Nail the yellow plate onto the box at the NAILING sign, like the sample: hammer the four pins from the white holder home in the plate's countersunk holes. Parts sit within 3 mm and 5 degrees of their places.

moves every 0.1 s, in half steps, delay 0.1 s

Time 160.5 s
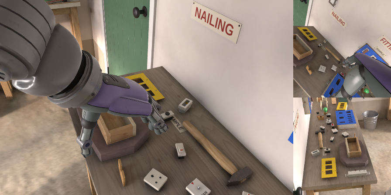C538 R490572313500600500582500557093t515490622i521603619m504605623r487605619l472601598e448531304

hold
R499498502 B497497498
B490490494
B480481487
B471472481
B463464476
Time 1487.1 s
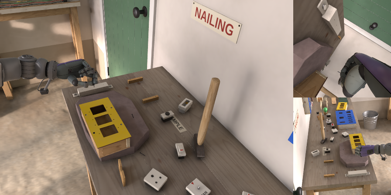C538 R458622418582518446554504584000t518545604i519554604m504548618r492530572l483529565e389600401

hold
hold
Rm501495496
hold
Rm500495496
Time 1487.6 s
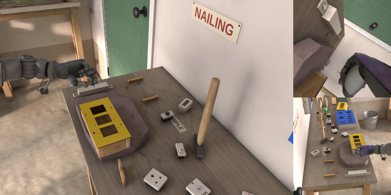C538 R458622418582518446554504584000t518545604i520554604m505547617r492530572l483529565e389600401

Rm500496496
Rm500497496
hold
Rm500501500
hold
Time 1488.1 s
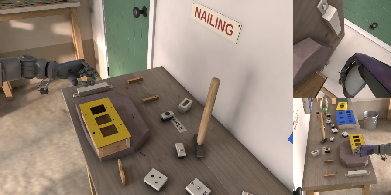C538 R458622418582518446554504584000t517545604i520553604m505541611r492530572l483529565e389600401

Rm500501501
hold
hold
hold
hold
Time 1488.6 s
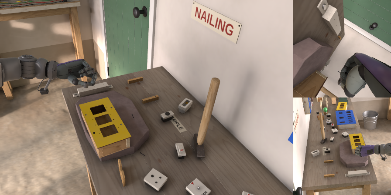C538 R458622418582518446554504584000t517544604i520553604m505543612r492530572l483529565e389600401

hold
hold
hold
hold
hold
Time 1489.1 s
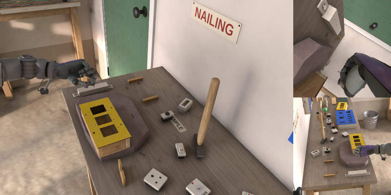C538 R458622418582518446554504584000t517544604i520553604m505543612r492530572l483529565e389600401

hold
hold
hold
R499490497507500497500
R501482496512500496500
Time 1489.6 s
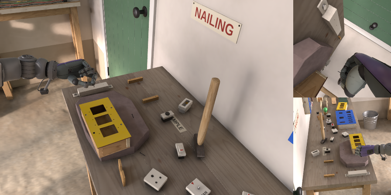C538 R458622418582518446554504584000t517544604i520553604m505543612r492530572l483529565e389600401

R509478482515500495500
R520482465515500495500
R531488449
R537494440l501500501
R539498437
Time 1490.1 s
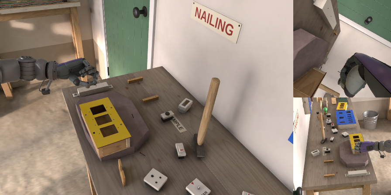C538 R461618413583521448554493584000t517544604i520553604m505542612r492530572l483529565e391598395

R538500434
R538498434
R538498434
R539498437
R539500437
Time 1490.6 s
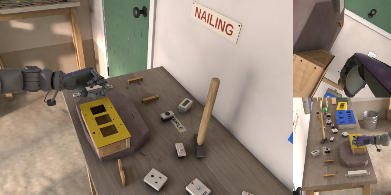C538 R471618397583521448554494584000t517544604i520553604m505542612r492530572l483529565e398598382

R539500437
R539498437
R539498437
R537500440
R526510453
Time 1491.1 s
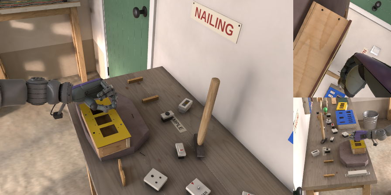C538 R481618382583521448554494584000t517544604i520553604m505542612r492530572l483529565e405598370

R516520472
R506524487
R503520495
R499512497502500501500
hold
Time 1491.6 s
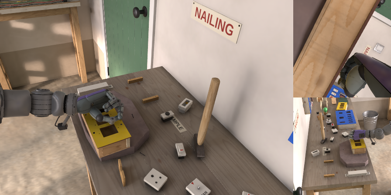C538 R485623375583521448554494584000t517544604i520553604m505542612r492530572l483529565e409602365

hold
hold
hold
hold
hold
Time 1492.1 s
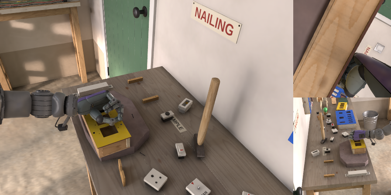C538 R485623375583521449554493584000t517545604i520553604m505542612r492530572l483529565e409602364

R501496498
R501494498
R501494498
hold
hold
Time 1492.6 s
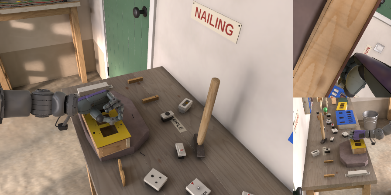C538 R485623375583521449554493584000t517544604i520553604m505542612r492530572l483529565e409601364

hold
hold
hold
R498520499
R498540499
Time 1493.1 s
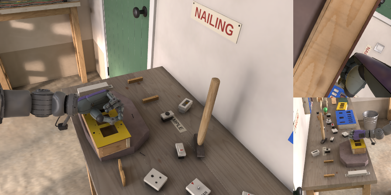C538 R485623375583521449554493584000t517544604i520553604m505542612r492530572l483529565e409601364

R499536497
R501516498
R501498498m500503503
R501484498m500505505
R501484498m500507506
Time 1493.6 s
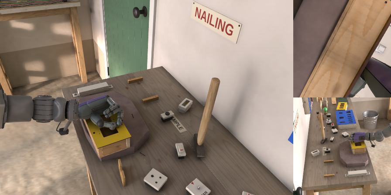C538 R485628375583522449554493584000t517545604i520554604m505539610r492530572l483529565e409606365

Rm498509507
hold
hold
Rm499512507
Rm499510505
